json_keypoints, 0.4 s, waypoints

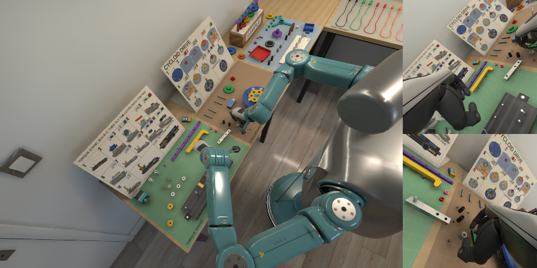R 525 -20 20, 0 0 -100, 93 -36 0, 14, tips 18 26 106, 18 67 108, 7 43 74. L 537 240 125, 0 0 -100, -96 30 0, 10, tips 17 -29 107, 17 -64 108, 7 -44 74. Base. Camera 286 461 916, 36 -33 -87, -82 -55 -13
{"right": {"points": [525.0, -20.4, 140.2, 508.9, -13.7, 20.2, 540.9, -26.2, 20.1], "thumb": [17.8, 25.9, 106.1], "index": [17.6, 67.4, 107.8], "middle": [6.6, 43.1, 74.1]}, "left": {"points": [537.0, 240.2, 244.8, 522.5, 244.8, 124.8, 551.1, 235.9, 124.7], "thumb": [17.2, -29.2, 106.6], "index": [17.5, -64.3, 108.3], "middle": [6.6, -43.9, 73.7]}, "base": [0.0, 0.0, 0.000]}

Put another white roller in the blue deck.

{"right": {"points": [525.1, -19.0, 121.4, 509.2, -12.2, 1.4, 541.3, -24.8, 1.4], "thumb": [17.7, 25.9, 106.1], "index": [17.6, 67.8, 107.0], "middle": [6.6, 43.1, 74.2]}, "left": {"points": [536.9, 240.3, 244.8, 522.2, 244.9, 124.8, 551.2, 236.0, 124.8], "thumb": [17.1, -28.7, 106.5], "index": [17.3, -64.5, 108.4], "middle": [6.6, -43.8, 73.4]}, "base": [0.0, 0.1, 0.000]}
